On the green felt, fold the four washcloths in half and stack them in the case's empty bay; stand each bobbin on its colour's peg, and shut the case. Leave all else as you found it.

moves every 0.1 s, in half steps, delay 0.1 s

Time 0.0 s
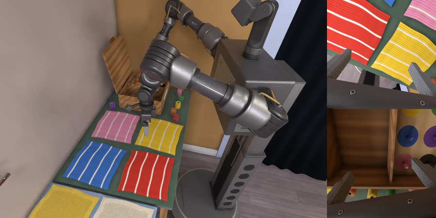C541 R496712555500600500496500600110e519585568 L486691432500600500496500600110e499577389

hold
B500500503
B500500509
B500500519
B500500529
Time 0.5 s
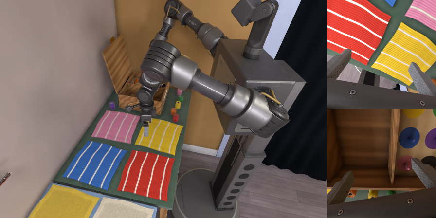C541 R493712553500600500494500600110e516585566 L486691429500600500494500600110e500577387

R499498496 L499500496 B500500540
R497498495 B500500549
B500500556
B500500563
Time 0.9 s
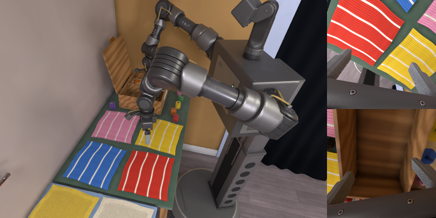C541 R481712540500600500483500599110e505585558 L487691417500600500483500599110e504577378

R500500498 L502500499 B500500570
B500500575
B500500580
B500500583
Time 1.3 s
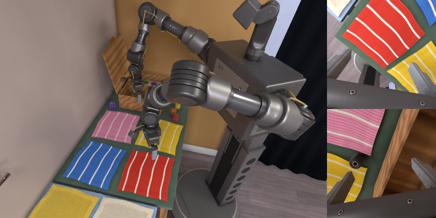C541 R460712509500600500461500592110e477585530 L494692391500600500461500592110e522577356

L500500498 B500500586
B500500586
B500500588
B500500585
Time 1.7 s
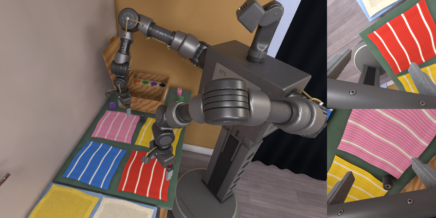C541 R446712473500600500440500580110e458585497 L508692367500600500439500580110e543577339

B500500584
B500500580
L502498500 B500500575
B500500568
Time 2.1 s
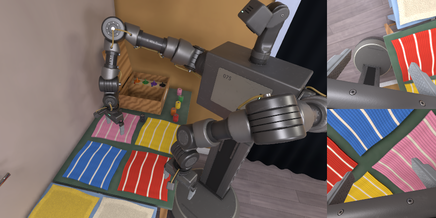C541 R442712437500600500423500564110e447585463 L527692347500600500423500564110e567577329

B500500563
L500500502 B500500556
B500500548
R500500502 B500500539
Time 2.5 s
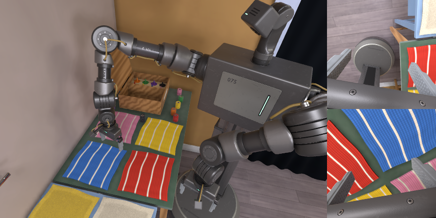C541 R443712411500600500414500550110e445585438 L542692337500600500414500550110e585577325

B500500528
R499500504 B500500518
L497498503 B500500509
R499500504 B507500502
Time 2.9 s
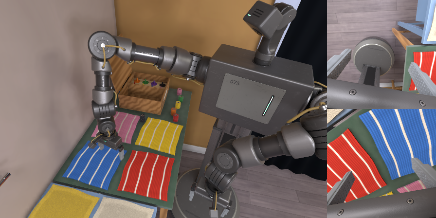C541 R445712402500600500411500545110e445585429 L548692333500600500411500545110e591577324

B521500500
B537500499
R496504491 B549500500
L495508486 B553500500
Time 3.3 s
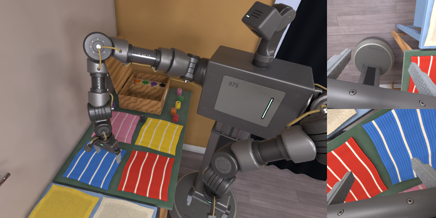C541 R440711392500600500411500545110e439585418 L542691323500600500411500545110e585576313

B550500500
B538500500
B521500500
hold
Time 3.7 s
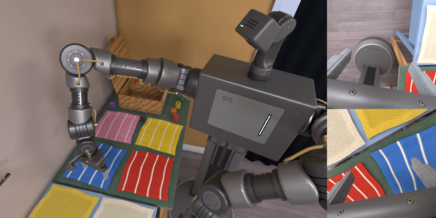C541 R431712375501600501411500545110e432585403 L534692306501600501411500545110e578577299

hold
hold
hold
hold
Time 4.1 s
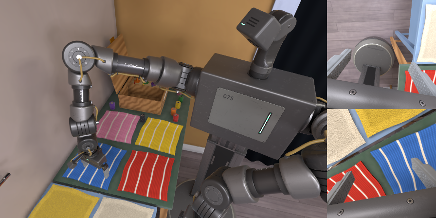C541 R433711378500600500411500545110e432585404 L535691309500600500411500545110e578577299

hold
hold
hold
hold
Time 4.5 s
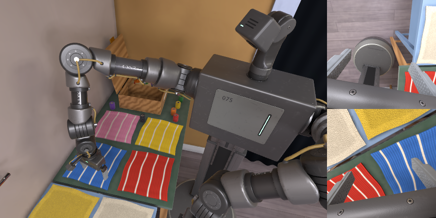C541 R432712377500600500411500545110e432585403 L535691308500600500411500545110e578577299

hold
hold
hold
R497498503
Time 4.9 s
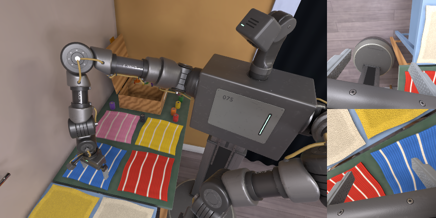C541 R432712377500600500411500545110e432585404 L535692308500600500411500545110e578577299

R494494509500502502500
R486490513498506501500
R482486514497508503500
R477484519497508503500
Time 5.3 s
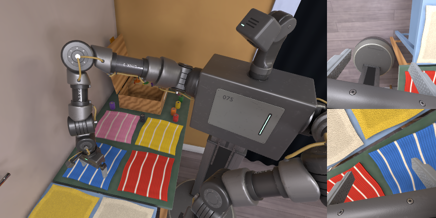C541 R430710379499600499412500548110e431584407 L535691308500600500411500545110e578577299

R473482524497510503500
R472482530497512503500
R471480534495514505500
R472482538495516505500
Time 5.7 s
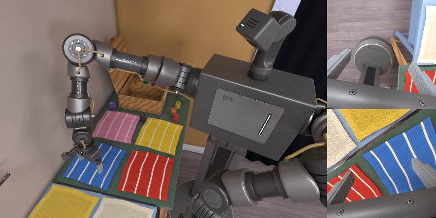C541 R424707384496600497416499554110e431582416 L535691308500600500411500545110e578577299

R473484543493518502500
R479488544493518502500
R483492545492520500500
R491498543492520500500
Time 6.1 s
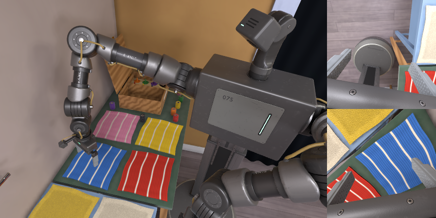C541 R420704392494600492423501564110e431582430 L535691308500600500411500545110e578577299

R498504541490520498500e505522581
R507510537489518495500e506532584
R518518529488518491500e506544584
R528526521488516489500e506552574
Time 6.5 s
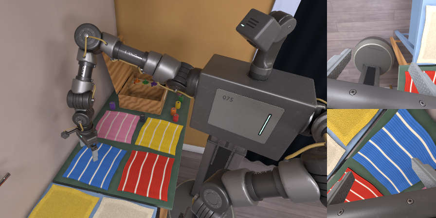C541 R420706399496599486432508573110e432587446 L535691308500600500411500545110e578577299

R539534508486514488500e507564570
R551540494485512486500e507570562
R561542478485510484500e506584549
R569544462484506482500e505588538
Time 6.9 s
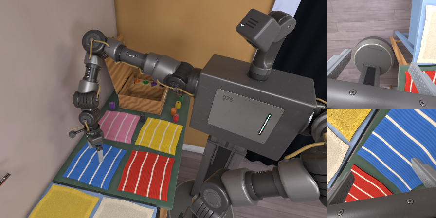C541 R429713399504597477440521577110e433600458 L535691308500600500411500545110e578577299

R579544446482502481500e503596521
R587540431482496481500
R595534416482492481500
R600526405482488481500e498596473
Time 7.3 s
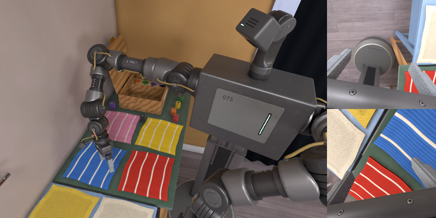C541 R446721387516593466443537573110e434619460 L535691308500600500411500545110e578577299

R604516396482484481500e497590456
R610506387482478483500e493582436
R621498388483474484500e495580422
R637492390483468485500e494572406
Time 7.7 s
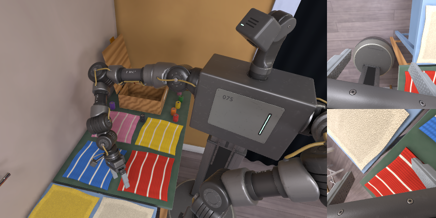C541 R467723366532585459439552560110e433636449 L535691308500600500411500545110e578577299

R659486399487462485500e497568388
R680482415489456487500e502560369
R685476435492452490500e505544355
R676472455493448496500e508524350
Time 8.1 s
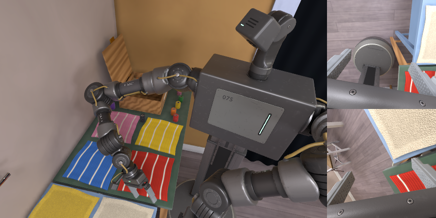C541 R499720349550579464430562537110e433647425 L535691308500600500411500545110e578577299

R659470475494446500500e516506343
R640470493494444507500e522488343
R614474508495444513500e527470350
R590478518494446517500e534454356
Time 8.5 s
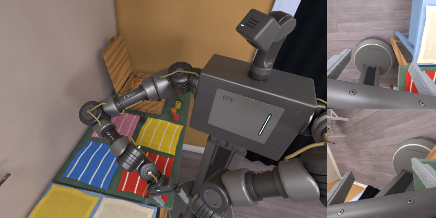C541 R527715347557580481420560507110e437646395 L535691308500600500411500545110e578577299

R564486524495448521500e538442365
R538492528496452526500e541434376
R518494529495454528500e549424384
R497498528495458530500e547420400
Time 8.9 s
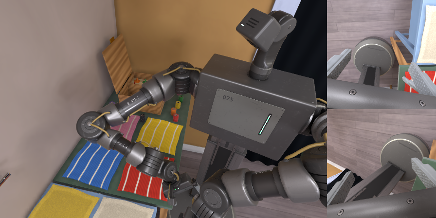C541 R536713352548588495414546478110e445634371 L535692308500600500411500545110e578577299

R481500526496460532500e551418410
R468500521496464534500e555420419
R461496517496468532500e554420431
R456496512495474530500e549426444
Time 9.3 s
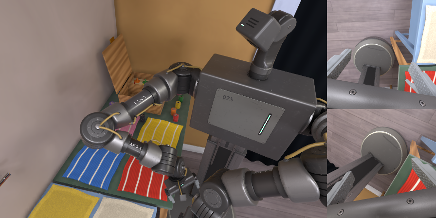C541 R531712356529596501415526455110e455619355 L535691308500600500411500545110e578577299

R451494508495476530500e549432450
R450492504495480528500e547438460
R452490501498482524500e543448467
R459490500499486520500e539456475
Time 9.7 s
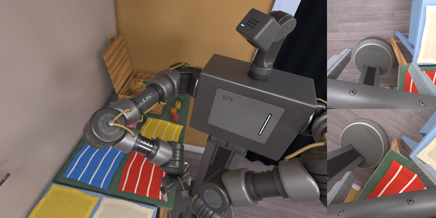C541 R521711357511599501419510443110e464607348 L535691308500600500411500545110e578577299

R465492500498488518500e530462481
R471492499497492514500e529470484
R480494499498494510500
R488498499
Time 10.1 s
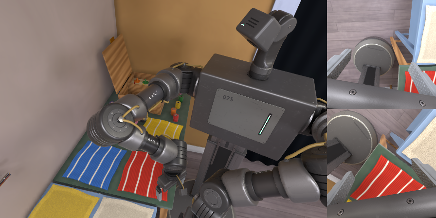C541 R516710357502600500422501438110e468601345 L535691308500600500411500545110e578576299

R494498500501498502500
hold
hold
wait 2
B500500495
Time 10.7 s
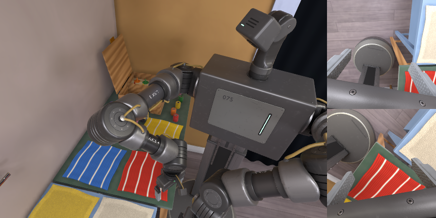C541 R515709357500600500423500437110e469600345 L535691308500600500411500545110e578577299

B500500486
B500500474
B500500464
L497500503 B500500455
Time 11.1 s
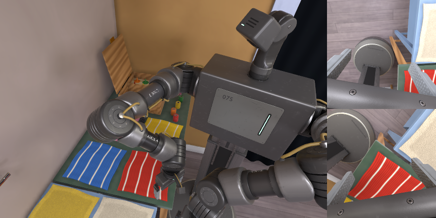C541 R513709360500600500420500441110e465600352 L530691310500600500413500549110e571577300

B500500447
R500500502 B500500440
B500500433
L500498502 B500500426
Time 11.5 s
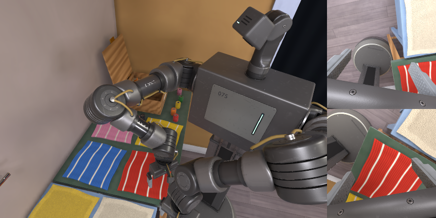C541 R506709372500600500411500454110e457600373 L515692321500600500421500562110e553577304

R500500502 B500500421
B500500418
L500500502 B500500416
B500500413
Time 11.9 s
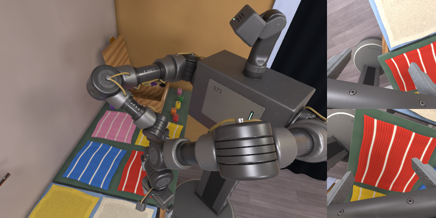C541 R499710391500600500403500475110e452600404 L497691339500600500437500578110e530577314

B500500413
B500500414
B500500416
B500500421
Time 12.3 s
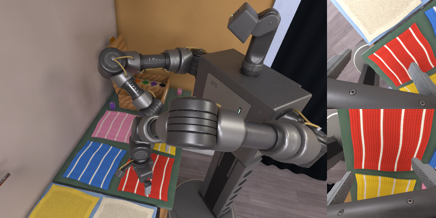C541 R497710413500600500400500499110e455600436 L482691363500600500458500591110e509577331

B500500425
B500500430
B500500438
B500500446
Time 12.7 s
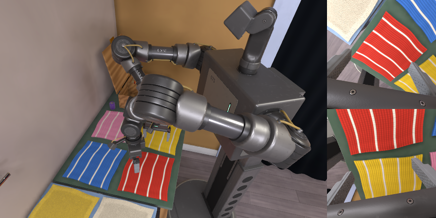C541 R500710432500600500402500520110e463600463 L475691386500600500478500598110e494577348

L500500498 B500500455
B500500463
B500500472
R500500498 B500500482
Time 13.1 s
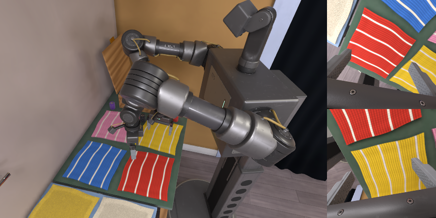C541 R504710443500600500405500532110e469600476 L473691400500600500490500600110e488577359

R501500496 L501500496
hold
hold
hold
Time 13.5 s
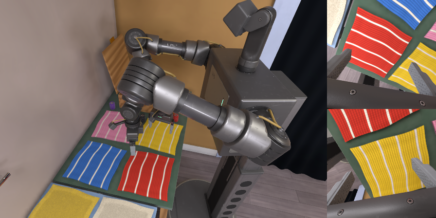C541 R504710444500600500406500534110e470600477 L473692402500600500493500600110e487577360

hold
R500500502
hold
hold
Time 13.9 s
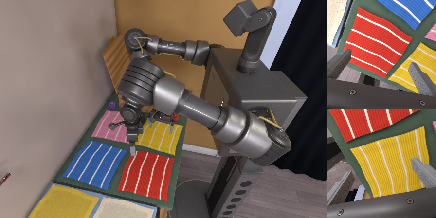C541 R504710444500600500406500534110e470600477 L473692402500600500492500600110e487577360

hold
R502502507 L513510491500490500495e491516485
R505504514e499518520 L523522481500478500490e483530467
R508508516e500528527 L531530475500470500500e481536462
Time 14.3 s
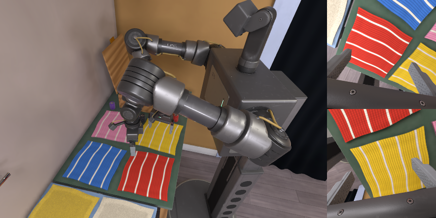C541 R504710445500600500406500534110e470601479 L474693401500600500489500599100e486579357

R510508511e500534527 L531530473500470500495
R508508508e500530518 L531528475500470500500
R507510504500500500494e499530512 L531528473500470500495
R506510501500498500500e498526508 L531528473500470500500
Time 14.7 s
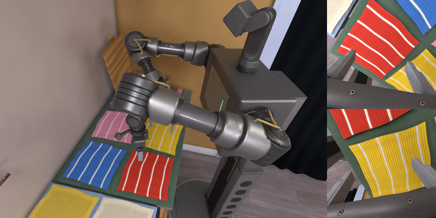C541 R506711447501600500406501534110e470607483 L480698396500600500469500595090e484584352

R507512498500498500487e500528502 L533530473500472500495e488536472
R508510494500496500500 L531530475500472500500e486546466
R511512490500496500494 L531530475500470500495e485554459
R512512486500496500500 L531530473500470500500e490548467
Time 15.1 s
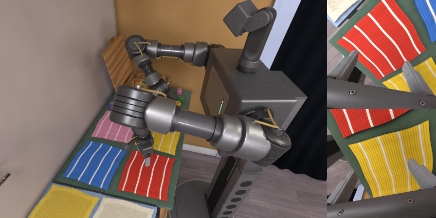C541 R507713446501600500405501532091e470611482 L486704391500600500451500587080e481592346

R512514484500496500493 L531530473500470500495
R513514483500496500500 L531530475500472500500
R513514481500496500494 L531528475500470500495
R514514479500496500500 L533528475500470500500e496540476
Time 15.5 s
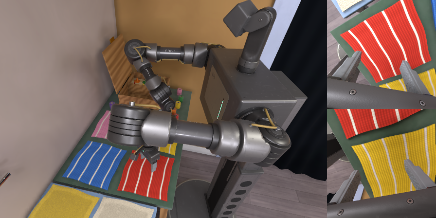C541 R510716443501600500404501530078e470615477 L492710386500600500435500576070e480599342

R514516475500496500493 L531528473500470500495e497552470
R515516471500496502500 L531530473500472500500e498554467
R516518467500496502493 L531530473500472500495e499542479
R517516465500496500500 L531528475500472500500e498534483
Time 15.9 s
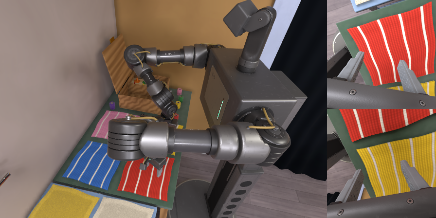C541 R512719438500600500404500527065e470619469 L498715381500600500421500562060e480609336

R518518461500496500494 L533528475500470500495e501532486
R516518459500496500500 L533530475500470500500e504550474
R517520455500496500493 L531530473500470500495e506556467
R518520451500496500500 L530530472500470500500e508556467
